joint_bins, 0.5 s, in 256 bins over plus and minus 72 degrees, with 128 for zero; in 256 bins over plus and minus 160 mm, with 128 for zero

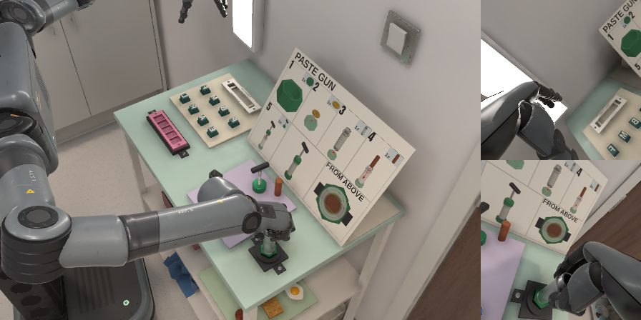R joints 93 105 -112 105 -97 31 -149, 539 -396 94, 3 2 -100, 99 -11 3, 21, tips 17 26 124, 25 64 125, 6 63 126, -13 40 67. L joints 46 62 -21 123 57 -97 51, 571 220 268, 0 0 -100, -100 0 0, 96, tips 17 13 122, 29 -106 123, 6 -107 125, -18 -107 121. Torso joints 609. Base. Camera 287 -934 1038, 21 61 -76, 95 -32 0

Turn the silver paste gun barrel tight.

133 120 131 135 94 157 196 11 129 139 125 127 124 126 128 123 126 128 128 124 128 128 128 128 128 128 128 255 128 128 128 128 128 128 128 128 128 128 128 128 128 128 128 128
